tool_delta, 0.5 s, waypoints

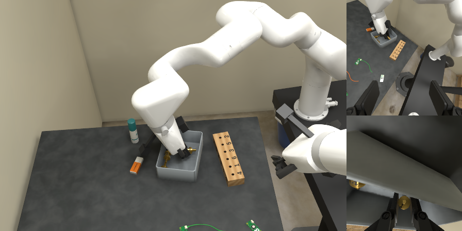R -45 1042 883, 33 94 11, -31 0 95, 21. L 212 739 617, -22 70 68, 78 -29 55, 89. Camera 1085, -5 71 70, 100 7 0

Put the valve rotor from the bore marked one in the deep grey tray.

R503500508500501500491 L500500500
